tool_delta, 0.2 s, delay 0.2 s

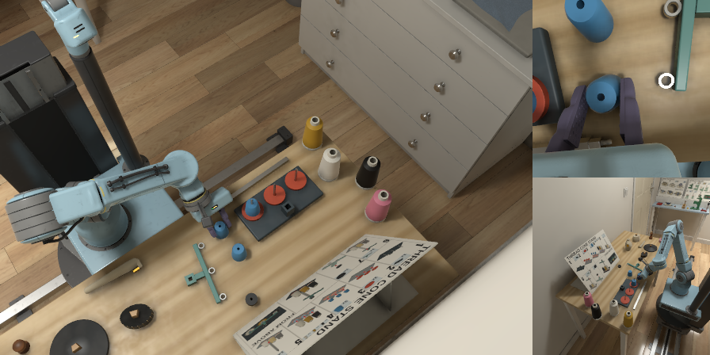R -141 1196 476, 36 79 -49, -79 -1 -61, 34. Base. Camera 1228, -1 88 47, 100 1 0

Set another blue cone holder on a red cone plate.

R526492466500500500466 B500500500
